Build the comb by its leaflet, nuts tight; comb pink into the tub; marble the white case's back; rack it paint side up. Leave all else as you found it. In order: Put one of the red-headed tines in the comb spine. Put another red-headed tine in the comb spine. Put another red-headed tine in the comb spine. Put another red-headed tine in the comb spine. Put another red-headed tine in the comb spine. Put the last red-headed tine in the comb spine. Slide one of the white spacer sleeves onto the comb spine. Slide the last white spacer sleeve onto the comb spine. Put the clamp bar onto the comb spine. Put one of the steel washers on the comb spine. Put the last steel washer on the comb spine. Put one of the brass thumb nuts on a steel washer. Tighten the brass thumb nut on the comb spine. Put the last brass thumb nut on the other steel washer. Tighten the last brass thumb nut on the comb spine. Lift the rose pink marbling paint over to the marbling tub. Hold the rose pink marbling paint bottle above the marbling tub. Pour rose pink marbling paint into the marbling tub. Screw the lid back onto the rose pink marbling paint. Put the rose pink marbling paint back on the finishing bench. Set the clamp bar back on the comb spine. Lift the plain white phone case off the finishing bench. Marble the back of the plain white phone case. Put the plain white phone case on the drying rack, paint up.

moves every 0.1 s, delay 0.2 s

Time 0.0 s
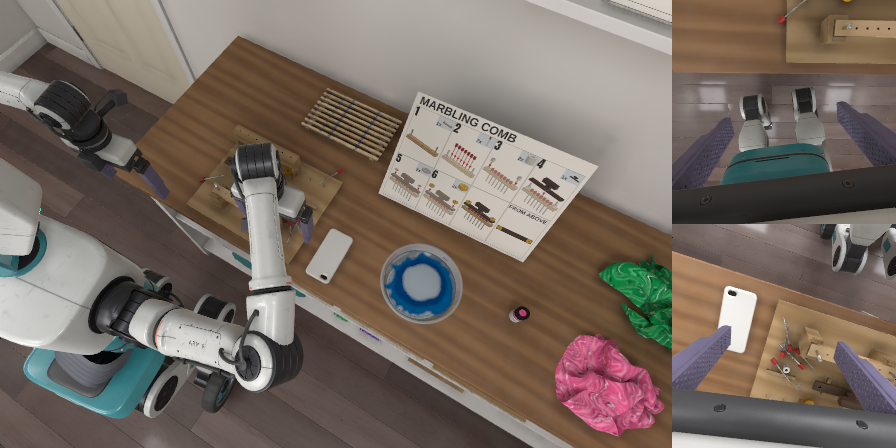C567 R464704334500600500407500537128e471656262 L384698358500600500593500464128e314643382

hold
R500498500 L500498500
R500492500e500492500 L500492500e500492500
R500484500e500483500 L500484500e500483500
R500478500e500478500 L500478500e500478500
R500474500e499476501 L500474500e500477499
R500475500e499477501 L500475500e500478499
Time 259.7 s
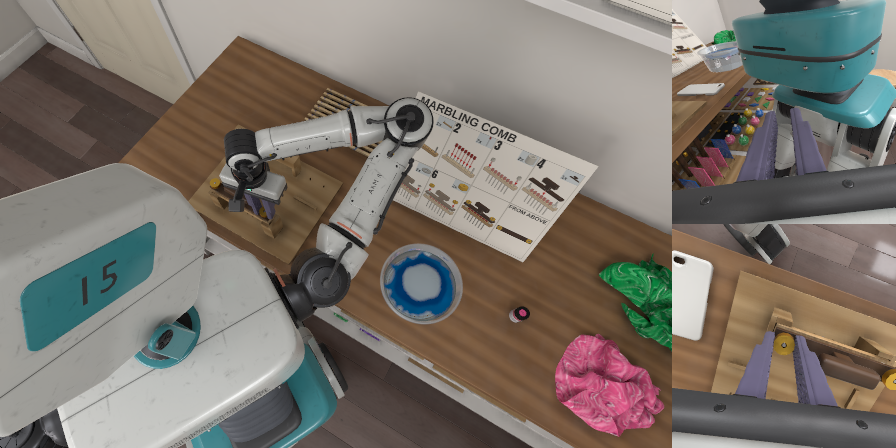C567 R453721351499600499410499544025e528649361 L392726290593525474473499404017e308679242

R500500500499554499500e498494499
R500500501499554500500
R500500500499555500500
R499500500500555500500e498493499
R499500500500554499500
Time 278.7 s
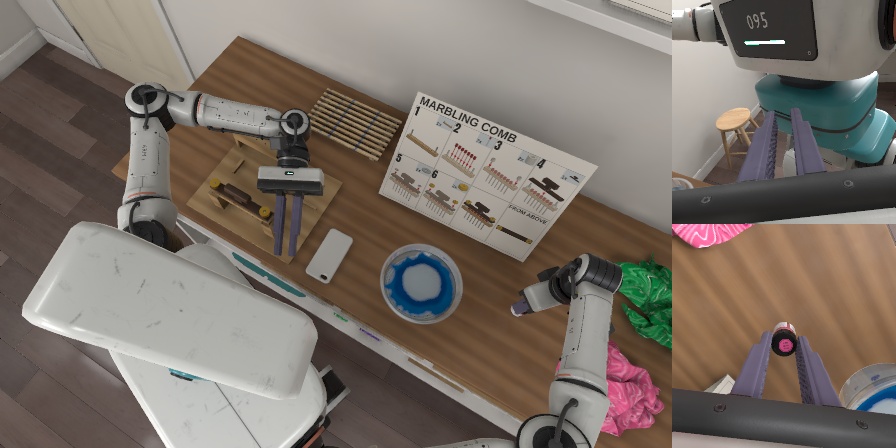C567 R603726296500600501405500470030e566648231 L471689313494526404401512509021e400666385

R454452524502484501500 L531506504504500459500
R449457524502482501500 L533507504505500458500
R444463523501480501500 L533507505507501459500
R440473520500479500500 L533506505510501459500e507508500
R438484518499479499500 L533506505511501459500e505507500
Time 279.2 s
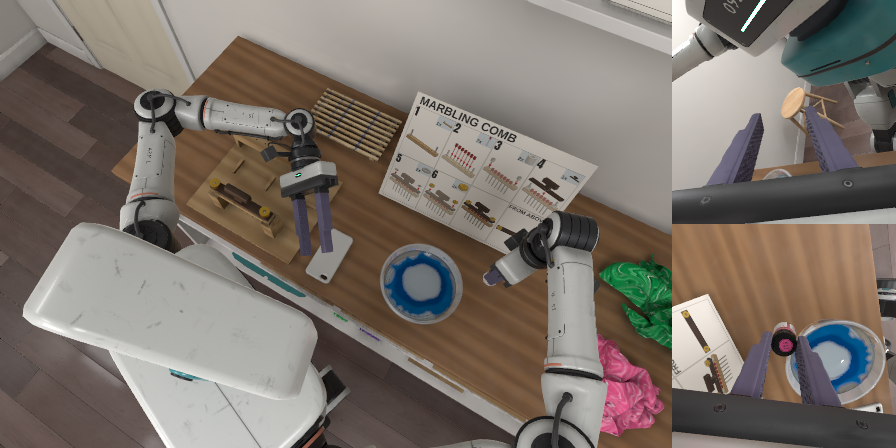C567 R578702309498600505418501443030e561635232 L488692315515530406435575514052e403671386

R440496514498480499500 L533507505513501460500e505508500
R445504511497482499500 L533507506515501461500
R459506508497487500500 L533506505517501461500
R474505505498492500500 L533506505518501462500
R488503502500496500500 L533506505520502463500
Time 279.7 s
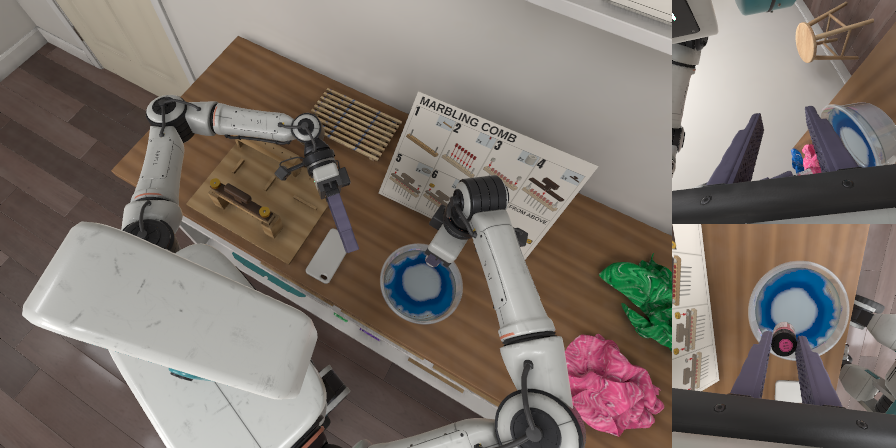C567 R546698317500600501444500417030e555628240 L506696318537533413504593537052e407676386

L533506506522502464500
L532506506523502465500e508508499
L532506506524502466500
R500500500 L530506506524502469500
L526504506522501473500
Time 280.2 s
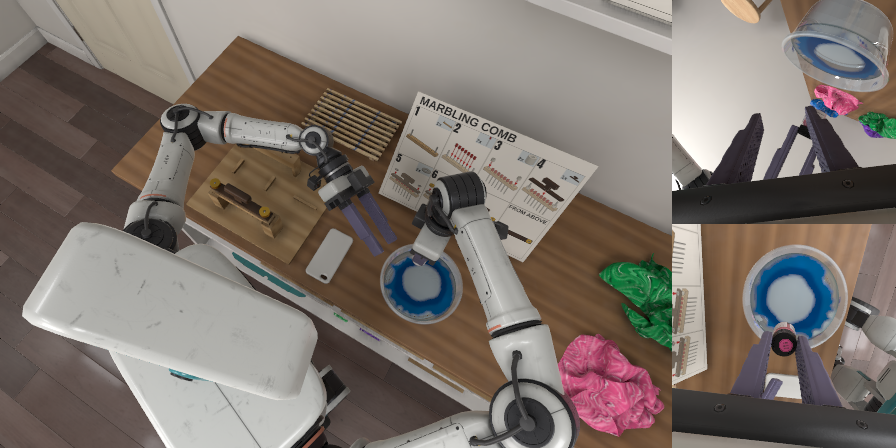C567 R541698317500600500449500414030e553627243 L525699321557534425559547566052e412682385

L518503504516501481500
L511502502510500488500
L506501501505500495500
L502500500501500499500
hold
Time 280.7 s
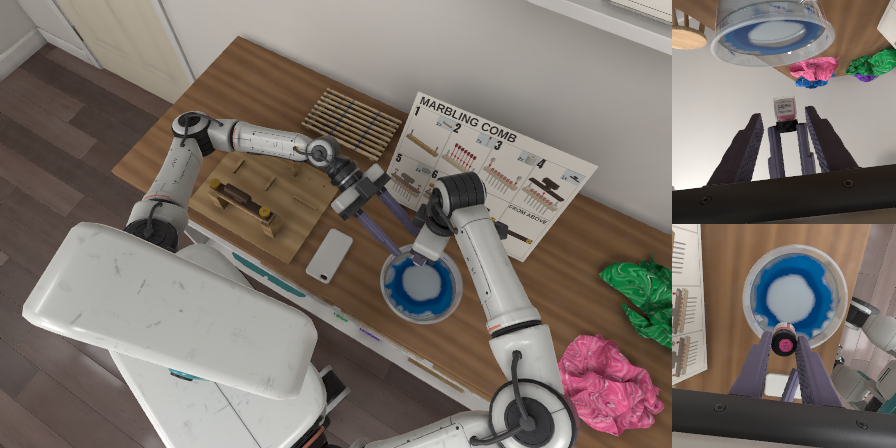C567 R541699317500600500449500414030e553627243 L535701323568532434570500572052e416687384

hold
L501501498
L504503495
L509505491
L512506488
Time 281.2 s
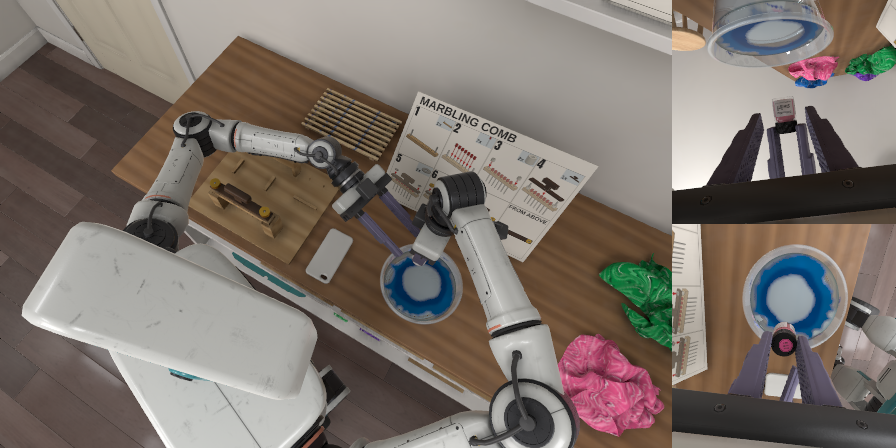C567 R541699317500600500449500414030e553627243 L536702322568532434570500572052e418687384

L512506487
L511506488501500500500
L509504491
L506503493
hold
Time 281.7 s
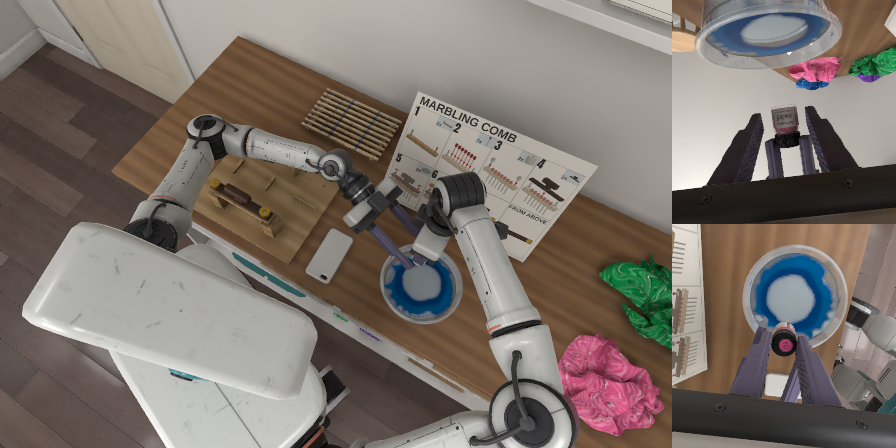C567 R541699317500600500449500414030e553627243 L542705316568533434570500572052e424688383

L501500499
hold
L500500500500500500460
L500500500500500500460
L500500500500500500460
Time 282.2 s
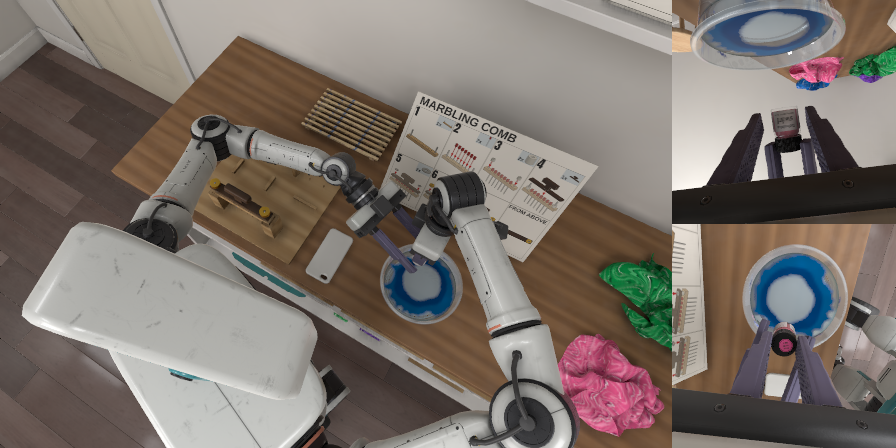C567 R541699317500600500449500414030e553627243 L543705315568533434570500572052e426688383

hold
hold
L500500500500500500466
hold
hold
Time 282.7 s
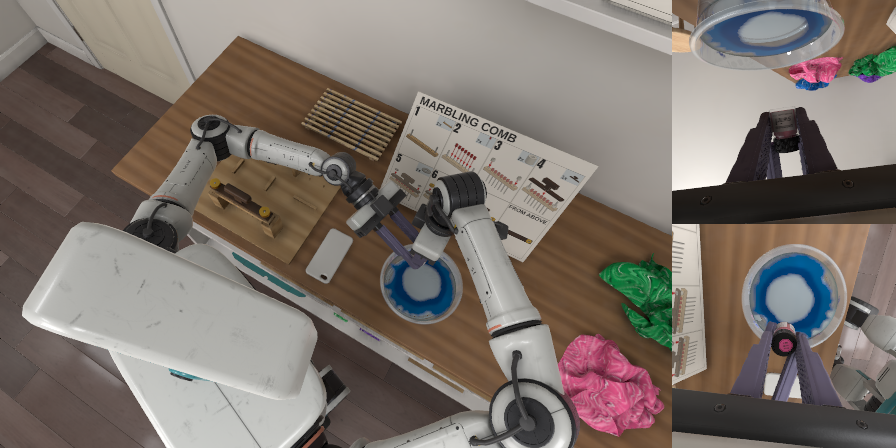C567 R541699317499600500449500414030e553627243 L544705315568533434570499572030e426688383

hold
hold
hold
hold
R501500501500490500500
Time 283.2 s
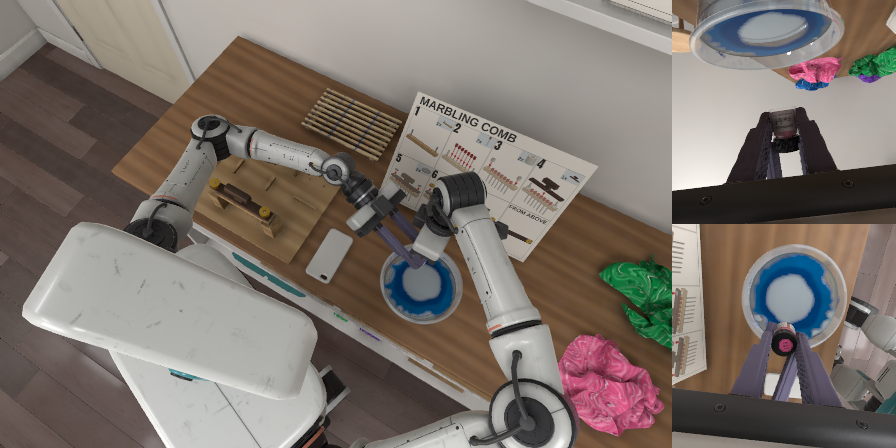C567 R541699317499600500449500414030e553627243 L544705315568533435570499572030e426688383

R501500501500478500500
R500500500500463499500
R500499499500451499500
R500500500500447500500e505509501
R501500500500447500500
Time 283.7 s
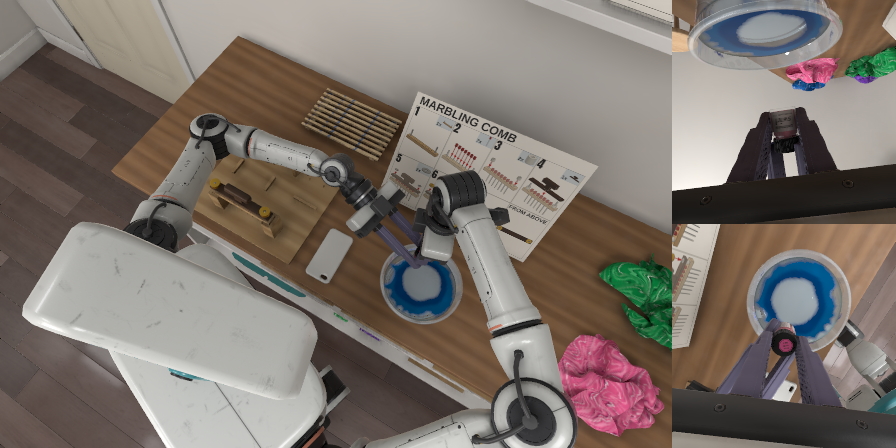C567 R541698317500600500485499401030e554629244 L544705316569533436568499573030e426688383

R501500501500448499500
R501500501500449499500
R501500501500449499500
R501500501501448499500
R501500501501448500500e503506500
